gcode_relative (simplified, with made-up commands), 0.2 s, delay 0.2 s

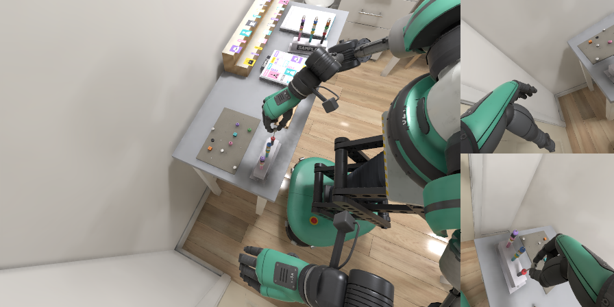R 392 -16 965, -4 9 -100, 90 43 1, 3, tips 15 34 125, 16 59 126, 7 45 67, -10 41 59, -21 40 54. L 356 347 1017, 0 0 -100, -100 0 0, 96, tips 15 12 123, 21 -106 124, 4 -106 125, -13 -107 122, -28 -104 102. Base. Camera 405 320 1537, 17 -36 -92, -97 -22 -10

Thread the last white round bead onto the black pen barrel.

T1 G91 G1 X0.2 Y0.1 Z-6.4 A0.0 B0.0 C0.0 S0.0
